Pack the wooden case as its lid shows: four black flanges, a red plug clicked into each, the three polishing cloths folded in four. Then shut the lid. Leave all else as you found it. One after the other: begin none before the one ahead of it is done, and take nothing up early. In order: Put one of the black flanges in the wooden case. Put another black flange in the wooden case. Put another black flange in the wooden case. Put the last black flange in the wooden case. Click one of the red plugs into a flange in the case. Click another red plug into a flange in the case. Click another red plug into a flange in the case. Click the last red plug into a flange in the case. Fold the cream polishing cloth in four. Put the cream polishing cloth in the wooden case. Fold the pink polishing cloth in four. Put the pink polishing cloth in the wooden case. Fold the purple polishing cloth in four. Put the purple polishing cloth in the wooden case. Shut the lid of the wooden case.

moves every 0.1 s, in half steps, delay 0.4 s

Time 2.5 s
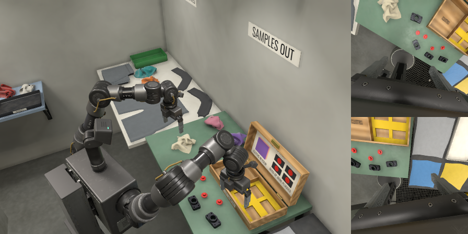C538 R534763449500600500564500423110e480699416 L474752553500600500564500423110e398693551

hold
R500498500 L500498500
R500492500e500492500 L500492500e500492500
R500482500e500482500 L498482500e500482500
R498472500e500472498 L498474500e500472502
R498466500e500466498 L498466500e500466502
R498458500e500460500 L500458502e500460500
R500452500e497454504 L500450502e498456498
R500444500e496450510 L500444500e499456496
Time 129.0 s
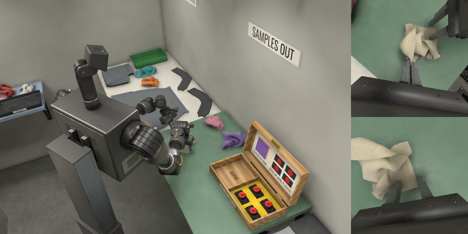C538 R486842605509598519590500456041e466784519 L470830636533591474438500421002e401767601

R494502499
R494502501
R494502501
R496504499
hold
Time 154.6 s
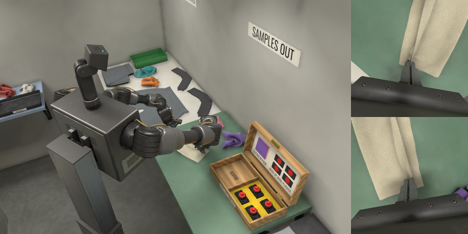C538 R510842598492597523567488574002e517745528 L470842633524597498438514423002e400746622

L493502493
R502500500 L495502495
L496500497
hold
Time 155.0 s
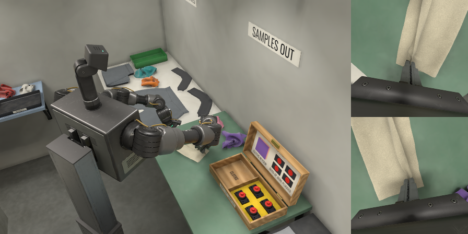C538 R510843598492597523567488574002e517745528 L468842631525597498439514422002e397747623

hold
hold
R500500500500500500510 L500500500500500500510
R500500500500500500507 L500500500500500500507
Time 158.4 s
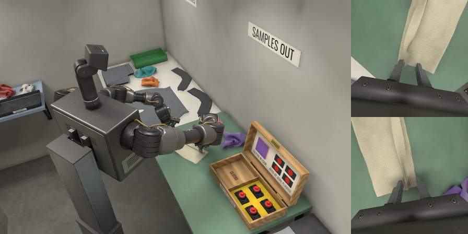C538 R510834597492597524567488573034e521742525 L466834631525597498439514422034e393744627

R501474496 L490476500
R500484498 L494484501
R500494498 L498492502
hold
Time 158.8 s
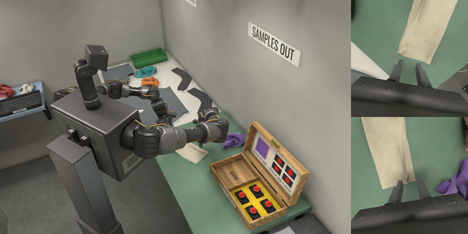C538 R511826596492597524567487573034e526736523 L462825632525597498439514422034e387739633

L500500500
hold
hold
R498500502500502500500 L498500500
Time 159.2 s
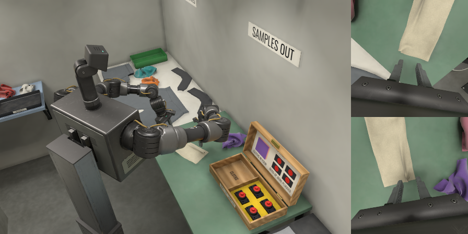C538 R511823596492597524567488573034e527735523 L462823632524597498439514422034e386738634

R496500501500506500500 L498498502498500500500
R493500503500512502500 L495496503
R491500505498518502503 L493494507498498498500
R487502506498524502500 L490494509499496496500
R483502507498528502500 L490494511497496495500
R480502509497532504500 L488492512496496497500
R480500509497534504500 L488490512496496497500
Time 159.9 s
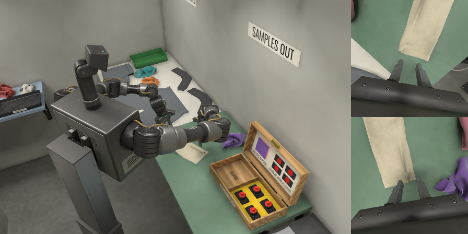C538 R510823596492597524572488569034e526736523 L461823633525597497439513422034e385737635

R483502507497534504500 L488490512497496495500
R482502509497534504503 L490490511497496495500
R481502507497534504500 L488490512496496497500
R481502507498534502500 L488490512496496497500
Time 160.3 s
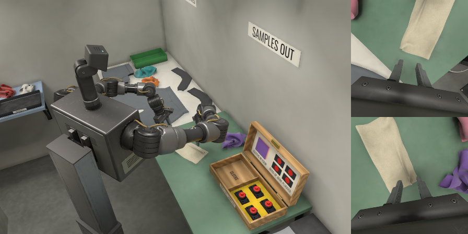C538 R507824598496597523585491552037e523738525 L459821635527596496442513420034e381737636

R481504507498534502500 L488492512497496495500
R482502509497534504500 L488492512497496495500
R482500509497534504500 L488490512497496495500
R480502509497534504504 L488490514496496497500
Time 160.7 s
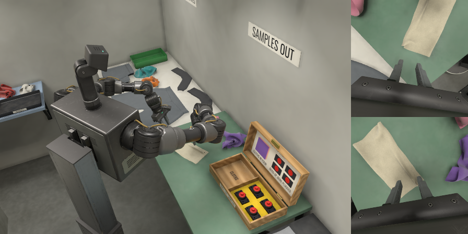C538 R503824599499597522595494530040e520741528 L457819637530595494444513418034e377737638

R481504507497534504500 L488492512496496497500
R481504507497534504505e479504519 L490490512497496495500
R483502507498536502500e479502519 L490490512497496495500
R480502509498534502500e476504520 L490492511497496495500
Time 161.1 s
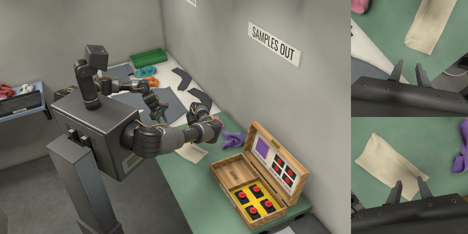C538 R499825601502598520600497506040e516743531 L454817640533594493447512416034e372736639

R478508509497534504500 L490494509496496497500
R478512509497534504500 L493496507
R480518509498534502500 L495496503498498500500
R480522509498534502500 L498498502
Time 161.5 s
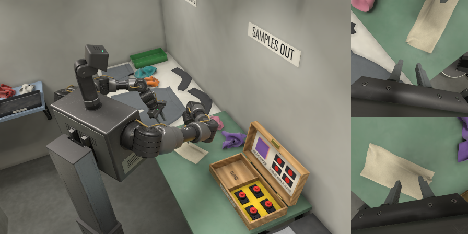C538 R496825603505598518598499481045e511744535 L452815643536593492450512414034e368736640

R480526509498534500500
R480528509498534500500
R478528511498534502500
R480528509498532502500
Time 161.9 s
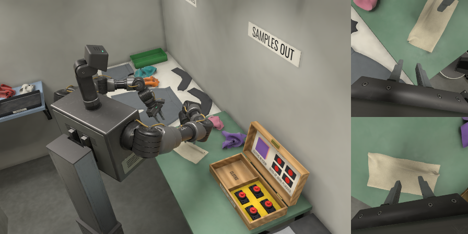C538 R491829605507599515591500458045e504747539 L451814644537593491452511413034e366736641

R487530506500522500500
R493530503
R498528500500502500500
R500522500
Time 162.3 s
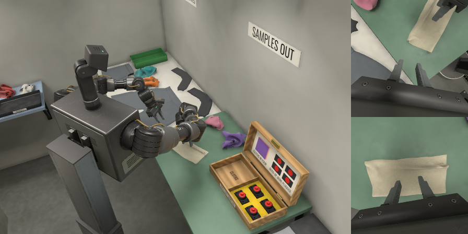C538 R487834607509599511578500437045e496749543 L450814644537593491452511413034e366736641

R500514500
R500508500
R500504500
hold
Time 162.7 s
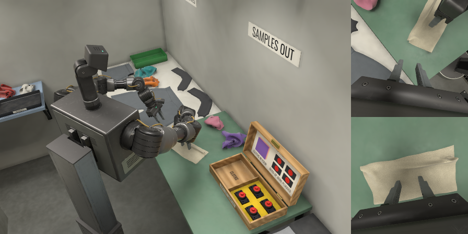C538 R486841607509599510573500431045e492751544 L451814644537593491452511413034e367736641

hold
hold
hold
R500502500
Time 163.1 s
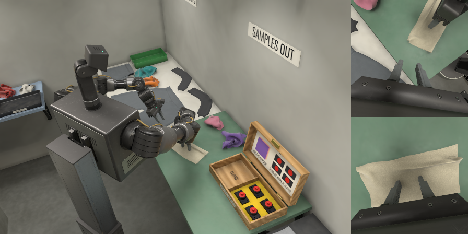C538 R486842607510599510573500432045e491752544 L450815644537593491452511413034e367736641

R500506500
R500506500
R500504500
hold
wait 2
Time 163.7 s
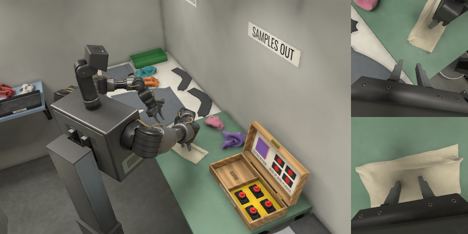C538 R486843607510599510573500432045e491752544 L450815644537593491452511413034e367736641

R500502498
R500504500
R500506500
R500506500
hold
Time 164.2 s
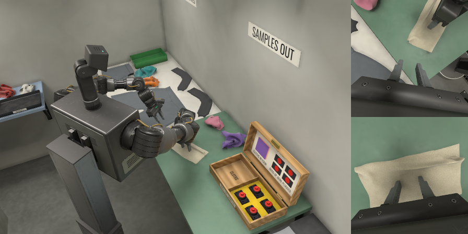C538 R486843607510599510573500432045e491752544 L450815644537593491452511413034e367736641

hold
R500506500500500500492
hold
hold
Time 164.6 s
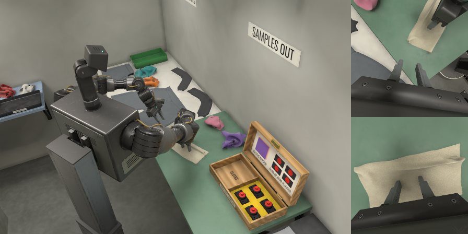C538 R486843608510599510573500432045e490752544 L450814644537593491452511413034e367736641

hold
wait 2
R502506498500500500494
hold
hold
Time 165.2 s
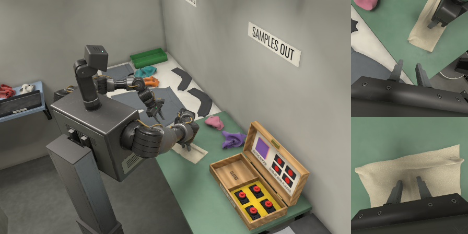C538 R486843608510599510573500432037e490752544 L450814644537593491452511413034e367736641

hold
R500506498500500500493
hold
hold
hold
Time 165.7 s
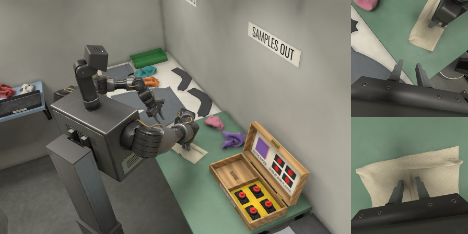C538 R486843608509599510573500432032e490752544 L450814644537592491452511413034e366736641

R500506498500502500493
hold
hold
hold
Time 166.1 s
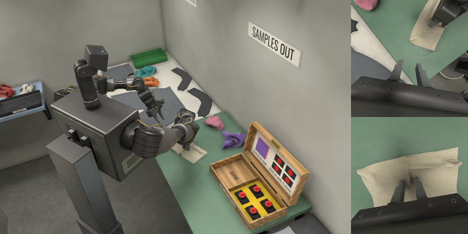C538 R486843608510599510573500432025e491752544 L450814644537593491452511413034e367736641

R500506498500500500493
hold
R500506500
hold
R500506500498500500495
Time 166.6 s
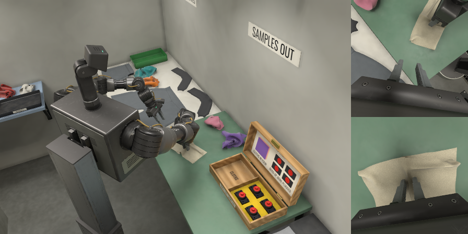C538 R486843608510599510573500431012e491752544 L450814644537593491452511413034e367736641

hold
R500506498500500500503
hold
R500506498500500500495
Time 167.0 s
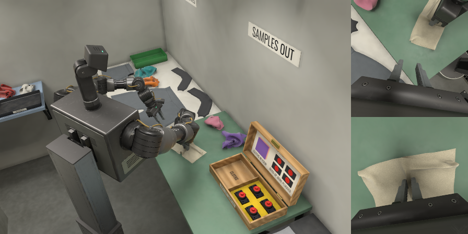C538 R486843608510599510573500432005e490752544 L450814644537593491452511413034e367736641

hold
hold
hold
hold
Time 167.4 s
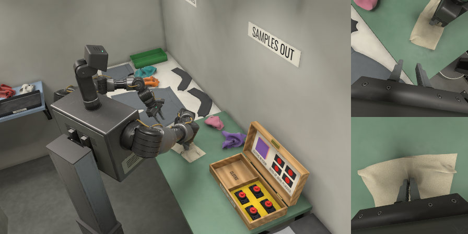C538 R486843608510599510573500432006e490752544 L450814644537593491452511413034e366736641

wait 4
R500506500e494520487
Re491534478
Re492538474
Re492536474
Re488538472
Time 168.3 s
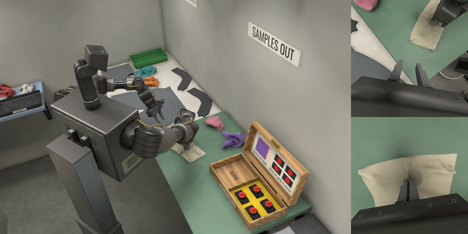C538 R486843608510599510573500432003e490753544 L450814644537593491452511413034e366736641

Re485540471
Re483540471
Re481540470
Re476538472
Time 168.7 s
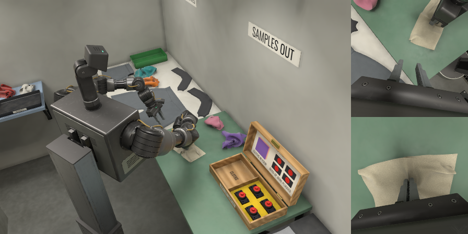C538 R486843608510599510573500432003e488760539 L450814644537593491452511413034e367736641

Re474536471
Re472534473
Re472532475
Re471528477
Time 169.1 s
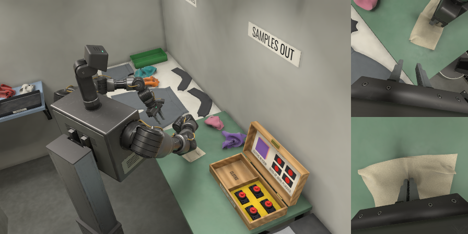C538 R486843608509599510573500432003e484768534 L450814644537593491452511413034e366736641

Re471524479
Re470522483
Re472518485
Re476514488
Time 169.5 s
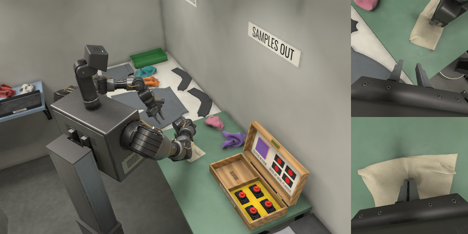C538 R486843608509599510573500432003e478774529 L450814644537593491452511413034e366736641

R500502498
R500498498
R502490498502502498500
R500480498502504498500
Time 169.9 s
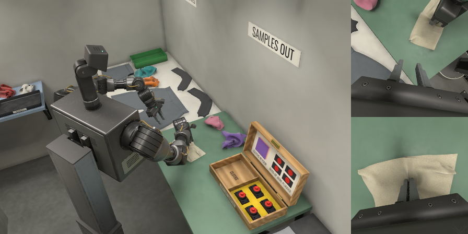C538 R486843608509599510573500432003e473777527 L450814644537593491452511413034e367736641

R500470498502504498500
R500462498503504496500
R500456498503506496500
R500454498503506496500
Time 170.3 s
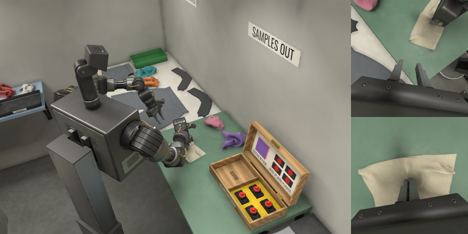C538 R486842607510599511572500431003e472779525 L451815644537593491452510413034e367736641

R502452498505506497500
R502450498505506495500
R503450496503506494500
R505450495503506494500
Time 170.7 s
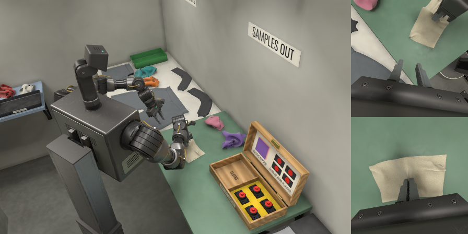C538 R486834607513598512570500428003e471780523 L450814644537593491452511413034e367736641

R509456493505508497500
R514462490505508497500
R518466487503508496500
R523470484501510496500
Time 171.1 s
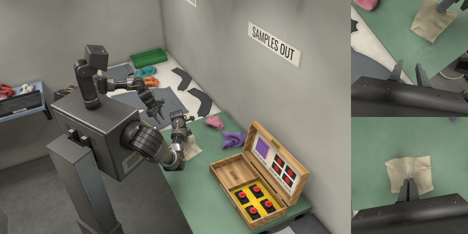C538 R486824607517598515567500426003e471781522 L450814644537593491452511413034e367736641

R530474479500512498500
R535480475500512498500
R537484472500510498500
R539486472500510498500
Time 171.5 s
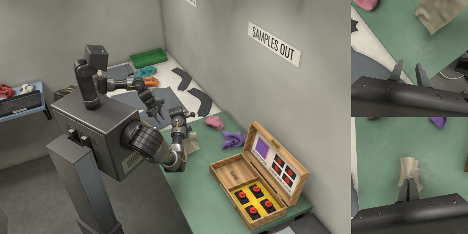C538 R489816604520597516563500422003e473781520 L451814644537593491452511413034e367736641

R541486470500512498500
R541486470500512498500
R541486470500512498500
R541486472500512498500
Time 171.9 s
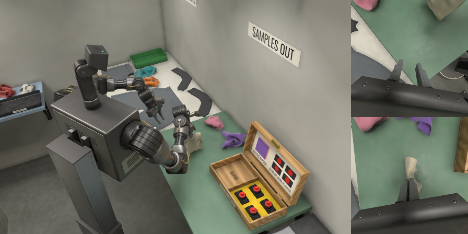C538 R496812599522596515557500418003e476783517 L450815644537593491452511413034e367736641

R541488470500512498500
R541488470500510498500
R541488470500510498500
R539486472500512498500
